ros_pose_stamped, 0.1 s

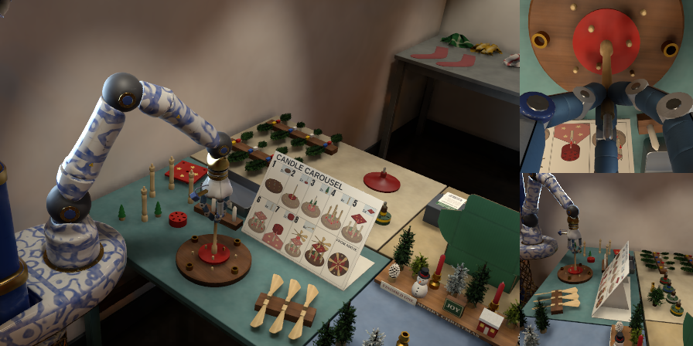R 435 -187 916, 2 0 -100, 55 84 1, 4, tips 0 -9 146, 9 5 146, -9 5 146. Base. Camera -660 -1124 1937, 70 50 -51, 62 -78 9
pose: {position: {x: 0.4345, y: -0.1868, z: 0.9158}, orientation: {x: 0.286, y: 0.958, z: 0.003, w: 0.010}}
gripper: {position: 0.0035}
thumb: {thumb_x: 0.0000, thumb_y: -0.0088, thumb_z: 0.1456}
index: {index_x: 0.0086, index_y: 0.0052, index_z: 0.1457}
middle: {middle_x: -0.0091, middle_y: 0.0051, middle_z: 0.1461}
base: {forward: 0.0000, left: 0.0000, turn_left: 0.000}

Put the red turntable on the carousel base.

pose: {position: {x: 0.4344, y: -0.1868, z: 0.9124}, orientation: {x: 0.286, y: 0.958, z: 0.003, w: 0.011}}
gripper: {position: 0.0148}
thumb: {thumb_x: -0.0010, thumb_y: 0.0093, thumb_z: 0.1345}
index: {index_x: -0.0157, index_y: -0.0082, index_z: 0.1272}
middle: {middle_x: 0.0169, middle_y: -0.0090, middle_z: 0.1262}
